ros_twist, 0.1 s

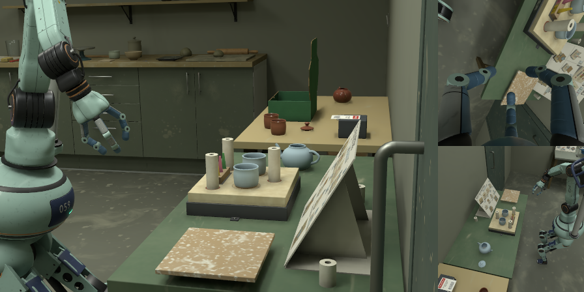R 315 -211 1006, 41 24 -88, 91 -6 41, 59, tips 0 -37 146, 32 19 146, -33 19 146. Base. Camera 942 -1611 1362, -24 94 -24, 97 24 -3

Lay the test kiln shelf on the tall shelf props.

twist: {linear: {x: 0.000, y: 0.000, z: 0.000}, angular: {x: 0.00, y: 0.00, z: 0.00}}
gripper: {position: 0.059}
thumb: {thumb_x: 0.000, thumb_y: 0.000, thumb_z: 0.000}
index: {index_x: 0.000, index_y: 0.000, index_z: 0.000}
middle: {middle_x: 0.000, middle_y: 0.000, middle_z: 0.000}
cmd_vel: {linear: {x: -0.055, y: -0.120}, angular: {z: 0.00}}
